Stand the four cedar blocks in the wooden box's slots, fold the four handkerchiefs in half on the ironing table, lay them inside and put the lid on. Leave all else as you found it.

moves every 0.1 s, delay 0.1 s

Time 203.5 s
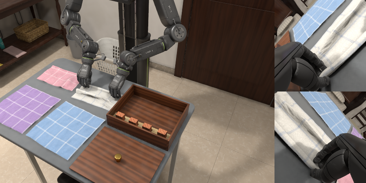C542 R436710500499600497469497405007t512526605i518545606m503544605r490542603l476542592e405657589 L473710481498600497559503581008t513475605i517453607m503456606r489458602l476459592e552655539

Rt500507500i500494499m500495500 Lt500492499m500501499r500504500
Ri500494499m500494500 Lt501487497i500509497m500504498
Rt501508500m500499500 Lt502473490i499515494m501508496
R499504501t501512497i499496499m501496498r500499500 Lt504465481i498519490m501511495
Rt503527489i498489495m501491496 Lt505462478i497520489m501511494
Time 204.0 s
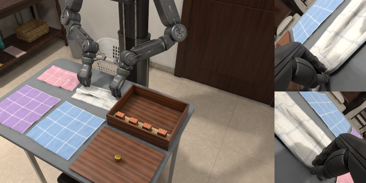C542 R436710501499600497469497405000t512528606i518540605m503542606r490539603l477540592e405657589 L474710482499600498559502581000t513471605i518460605m504461605r489462602l476460592e552655539

Rt505538479i497482490m502487493 Lt505462478i497521488
Rt506541476i497480489m502487493
hold
Ri496479488 L500504500i497522488m501511494
hold
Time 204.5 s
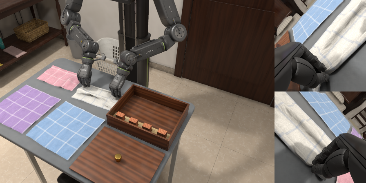C542 R436710501499600497469497405000t512530605i518541605m504540606r490538602l477540592e405657589 L474710481499600498559503581000t513470605i518459605m503461605r489462602l476460592e552655539

Rm501487493 Lt505462478
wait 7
R500500500 L500501499
R499497499499500500500 L500497499499500501500
R499491497498500500500 L499490497
R498485496497500501500 L498484496498500502500
R498479495497501501500 L497479495497500502500
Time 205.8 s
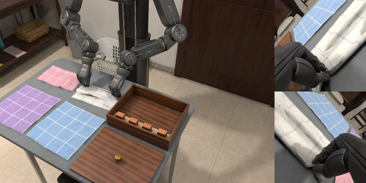C542 R436708499499600496469495405000t512532605i518540605m503540607r490538602l477540592e404657589 L473708480498600497559504581000t514469605i518459605m503462605r489462602l476460592e553655538

R496477494497501501500 L495476493497501502500
R494476491497501501500 L493476490497501502500
R492477488497501501500 L491476487497501502500
R492478486497500501500 L491478486
R492478486497500501500 L491477485498501502500
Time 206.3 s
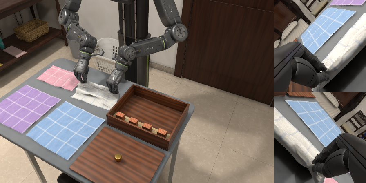C542 R433697494497600491468491406000t512532605i518540605m503540607r490538602l477540592e403655586 L470698475494600493559509580000t514469605i518459605m503462605r489462602l476460592e552653534

R492478487497501501500 L491478486498501502500
R491478487497501501500e494491488 L491477486497501502500
R491479486497501501500 L491478485497500502500
R491480485497501501500 L490479484497500502500
R490481484497501501500 L490481483497501502500
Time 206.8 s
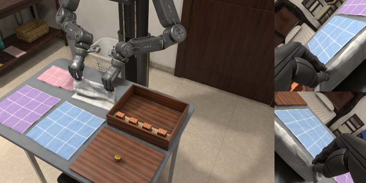C542 R429688487495599487467486407000t512532605i518540605m503540607r490538602l477540592e401651581 L466688467491599489560514579000t514469605i518458605m503462605r489462602l476460592e549651529

R490481484497500501500 L489482483497501502500
R490482484497500501500 L490483483497501502500
R490484484496501501500 L490484483
R491487486 L491486485498501502500
R492488489497501501500 L492488488
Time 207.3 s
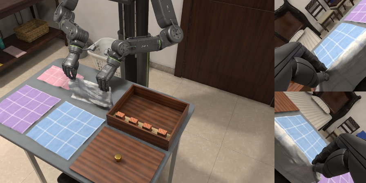C542 R425680479493598482466481408000t511532605i518540605m503540607r490538602l477540592e400648576 L461680458488598486561519577000t514469605i518458605m503463605r489462602l476460592e544650523

R494490492 L494491491498500501500
R496493495 L496493494
R498496497499500500500 L498496498
L499497500
hold
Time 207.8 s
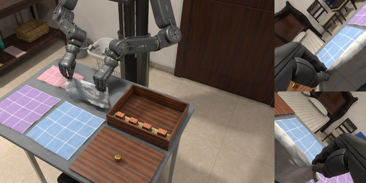C542 R423678476493598481466479408000t512533605i518540605m504540606r490538602l477540592e400646574 L459678456488598484560520577000t514469604i518458605m503463605r489462602l476460592e542649521

hold
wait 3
R499499502
hold
hold
R500500502
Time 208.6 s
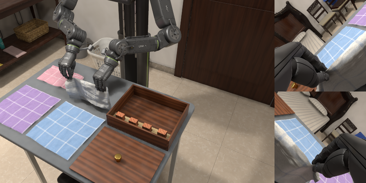C542 R423678476493598481466479408000t512533605i518540605m504540606r490538602l477540592e400646574 L459678456488598484560520577000t514469604i518458605m503463605r489462602l476460592e542649521

hold
hold
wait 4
R501500504 L501501503
R502503507 L502503506499501501500
R504506510499500500500 L504506510
